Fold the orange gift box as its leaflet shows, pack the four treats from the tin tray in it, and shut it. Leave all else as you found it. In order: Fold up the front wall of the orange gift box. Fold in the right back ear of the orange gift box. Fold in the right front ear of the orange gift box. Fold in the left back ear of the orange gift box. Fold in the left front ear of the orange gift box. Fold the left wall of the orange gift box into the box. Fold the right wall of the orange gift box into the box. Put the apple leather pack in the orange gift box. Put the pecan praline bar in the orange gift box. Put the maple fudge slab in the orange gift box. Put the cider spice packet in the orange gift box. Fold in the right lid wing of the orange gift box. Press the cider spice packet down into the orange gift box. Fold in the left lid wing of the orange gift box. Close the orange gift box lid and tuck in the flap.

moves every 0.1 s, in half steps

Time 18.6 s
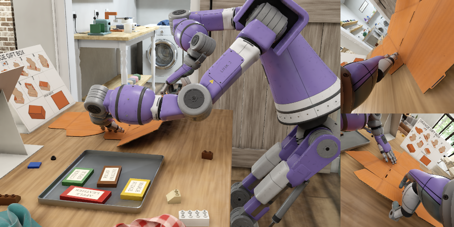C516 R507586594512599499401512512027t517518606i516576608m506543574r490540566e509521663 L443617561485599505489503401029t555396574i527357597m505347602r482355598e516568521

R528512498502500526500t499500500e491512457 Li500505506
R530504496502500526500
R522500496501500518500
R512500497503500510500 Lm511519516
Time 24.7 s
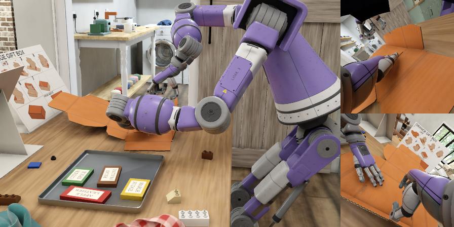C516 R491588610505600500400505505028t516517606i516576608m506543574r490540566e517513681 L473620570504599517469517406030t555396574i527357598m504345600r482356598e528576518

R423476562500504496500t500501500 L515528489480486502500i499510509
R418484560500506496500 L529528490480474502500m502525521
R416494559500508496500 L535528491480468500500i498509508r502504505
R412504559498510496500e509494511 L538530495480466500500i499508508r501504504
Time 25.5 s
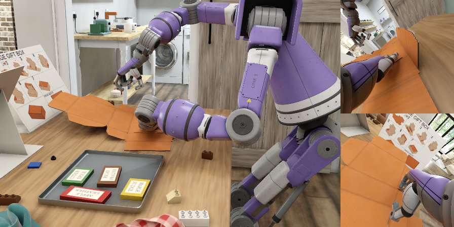C516 R459586634512599497402512517028t516517606i516576608m506543574r490540566e521510687 L483620570498598518507518402028t555396574i524360600m505347602r483357599e551583510

R412514553500514496500e480516471 L529530492480488496500i503506506m500524520r500502502
R412514553500514496500e475516462 L521530484480506496500i504505505
R412514555500514496500e472520454 L517528481480516496500i505504505
R416516553500514494500 L519528481480518496500i505504505m503525520r501502502
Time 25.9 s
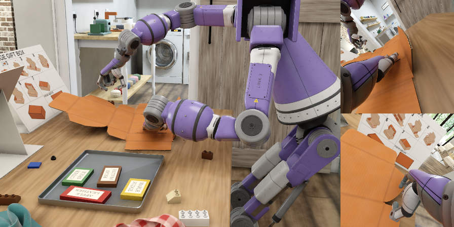C516 R438589647516598495406517528028t516517606i516576608m506543574r490540566e516514679 L487620570497598517514517402029t555396574i523358598m502346601r482356598e555582509

R431512541500512496500 L519528481480518496500i506504505
R450510530500508498500 L517528483481516493500m505526521
R469506516500506500500 L513528489481510493500i507504504r502502502
R485504507 L508528495481502493500i507505505m506527522
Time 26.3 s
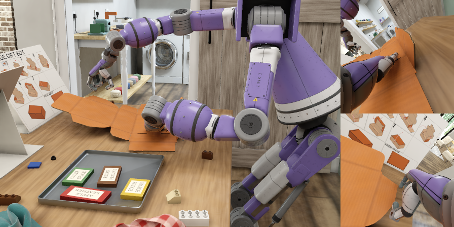C516 R427591654519598493408520534028t516517606i516576608m506543574r490540566e511520669 L488620568498599517507517402030t555396574i525357597m502345600r482356598e554581507

R492502503 L506528498482500495500m506527522r501501502
L506528498i505504504m505527522r500502502
L506526498480502496500i504504504r499501502
Lm504528522
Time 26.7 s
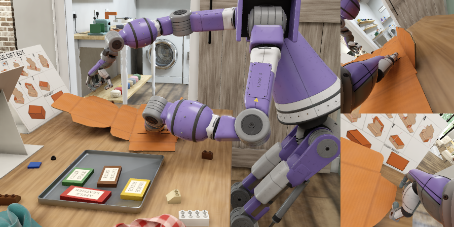C516 R426592654519598493408520535028t516517606i516576608m506543574r490540566e511521667 L487620568497598517510517402030t555396574i529357598m505346601r484355598e555581507

Li502504503
Lr499504504
Li501504503m502528522r499505505
L508528495i501505504r498504504
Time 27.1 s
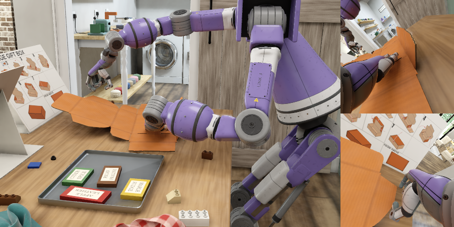C516 R426591655518598493408520535028t516517606i516576608m506543574r490540566e511521668 L487620568497598517510517402029t555396574i529358598m505347602r483356599e555581508

Li500505505r498502501
Lr498500500
Li500504504r498500499
hold
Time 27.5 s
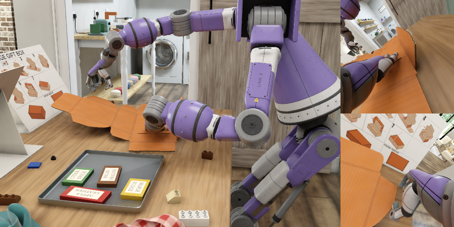C516 R426591655518598493408520535028t516517606i516576608m506543574r490540566e511521668 L488620568497598517510517402029t555396574i528358598m505346601r482356598e555582507

hold
R489506489502496504500 L506528494r500501501
R478512476503490510500 L504528494r501500500
R469518464505484516500 Li500503504
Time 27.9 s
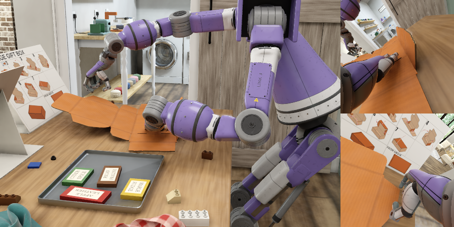C516 R424593652515599494407516532028t516517606i516576608m506543574r490540566e510522666 L487620568497598517510517402029t555396574i528358598m505346601r482356598e555581508

R463520463505482518500
R465530469505486514500 Li499504505m502527522
R474538480503490510500 Li499503504
R501534490500496502500 Li499502503r500499500
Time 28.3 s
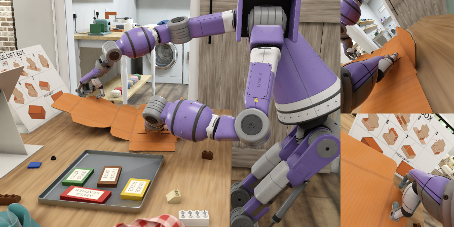C516 R417599646506600499403506522028t516517606i516576608m506543574r490540566e508528658 L487620568497598517509517402030t555396574i528357597m505346601r482355597e555581507

R530520498500498494500
R544478503e515454569 Li499502503
R548438502500498500500e521428585 Li499502502m502528523
R554416504500492502500e531424588 Lr501501501
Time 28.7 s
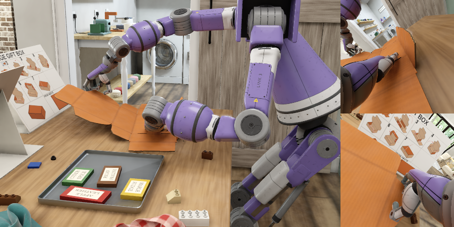C516 R425594645507600499402507521029t516517606i516578608m506544575r490540566e511520670 L487620568497598517509517402030t555396574i527356597m505345601r482354597e555582507

R560418503500486502500e538436581 L506526496479502494500m501529523
R566424503498484502500i500497499e546444577
R573432504498480502500e552448572 Lr500499499
R579440506500474500500i500495499 L504528496r500500499
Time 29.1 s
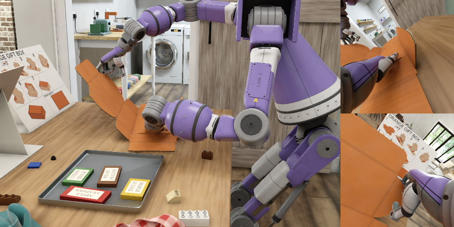C516 R441575646503600500400503507029t516517606i516579608m506543574r490540566e521507686 L487620568497598517509518402029t555396574i527357598m504346601r482354597e554581507

R587448507500466500500i500495498m500501500 Lr500501500
R591458509498460500500i501494498 Li499501500r500501500
R593468511498456500500e579488568 Li499501500
R595480511498452500500i501494498m500501501e581494560 Li499501500
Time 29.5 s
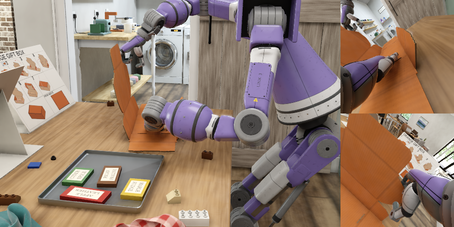C516 R458566648501600501402501481028t516517606i516577607m506544573r490540566e537502701 L487620568497598518509518402029t555396574i527357598m504346601r483356597e554581508

R597488511500450500500m500501502e584502554 Li499501499e490504507
R597498513500450496500e580508544 L506528496i499500498
R595508511502448494500i500498500m500499500e571514535 Li499499497
R591518511502446494500i500499500 Li500498496m502529522
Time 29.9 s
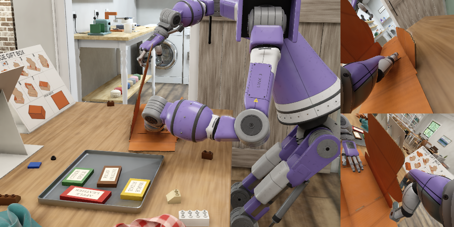C516 R482566651501600502418503443027t516517606i517574607m506544575r490540566e554503711 L487620568497598517509518402030t555396574i526357598m504346601r483356597e555582508

R589532509504448494500i500500501 Li500498495
R583544508504450494500 Li500497494
R575552508504450494500i499501501 Li500497493r500499500
R561550507504456494500 Li501500500r500499500
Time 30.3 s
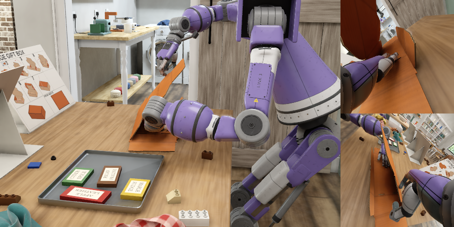C516 R499575652503600506444507417027t516517606i516575608m506543574r490540566e565509715 L487620568497598517509517402032t555396574i526354591m504345600r482354596e555582508

R544540505504466496500 Li500502504r500500501
R522522502502482498500 Li500502504r500501501
Ri500501500 Li500502503m502529523
R500502500
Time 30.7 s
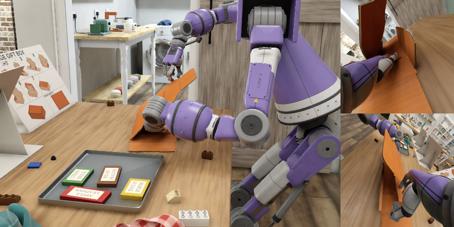C516 R504579653504600508454508411028t516517606i516576608m506543574r490540566e567511716 L487620568497598517509517402030t555396574i527356596m504346600r482354597e555582508

R494498500500502498500i500501499
R478486500498512500500 Li500501502r500501501
R458470497498526502500e486484497
R439456495496540502500e473474492
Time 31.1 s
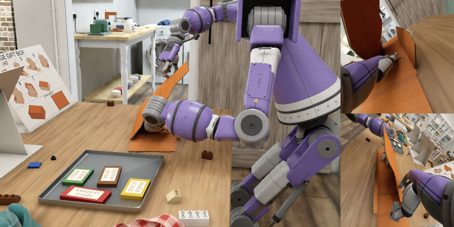C516 R500575652504600506446507416028t516517606i516576607m506543574r490540566e566510715 L487620568497598517509517402030t555396574i527356596m504346600r482355597e555582508

R423450494496550502500 Li500501501
R411456493496554504500 Lm502528523r500501501
R403466491496554506500i499500501
R401480490496552506500
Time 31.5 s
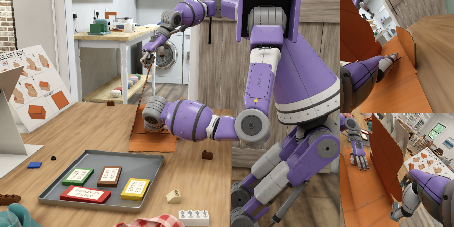C516 R483566651503600502419504442028t516517606i516577607m506543574r490540566e556504712 L487620568497599517509517402031t555396574i527356596m504345600r482355597e555582508

R395490490498554504500i500500501e427478463 Li500502502r500501502
R395504490500552502500
R395514490502550502500 Lr500502502
R397528492502550500500 Lr500502502
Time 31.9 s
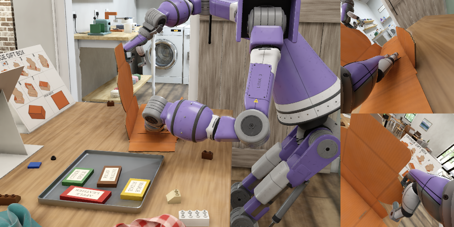C516 R458566648502600500402502481028t516517606i516577608m506543574r490540566e539501703 L487620568497599517509517402030t555396574i527356596m504345600r482355597e555582508

R406534499502546498500e425510440
R437530537502532498500e466508471 Li500502502
R472520578e511508511
R502514602500490500500 Li500502503r499502502
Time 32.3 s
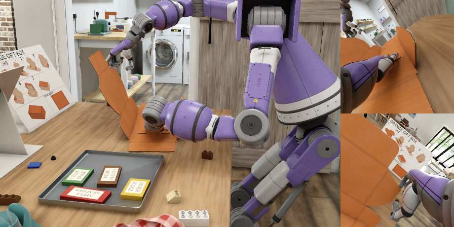C516 R447570656504600500400504500028t516517606i516577608m506543574r490540566e531503696 L487620568497599517509517402030t555396574i527356596m505345600r483355597e555582508

R522524605500470500500 Li500502503m501529523
R537528583500452500500
R547532565500438500500
R550534552500432500500 Li500502502
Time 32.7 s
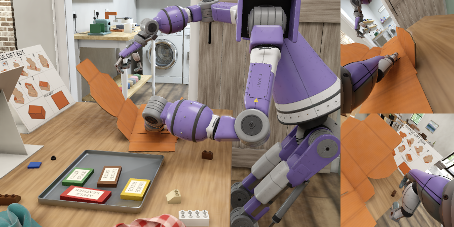C516 R456577675504600502408504462028t516517606i516577608m506543574r490540566e543509706 L487620568497598517509517402030t555396574i527356597m504346601r482355597e555582508

R548536550500430498500
R548536548502426498500
R546536545500426500500e508530503
R546536545500426500500e500524498
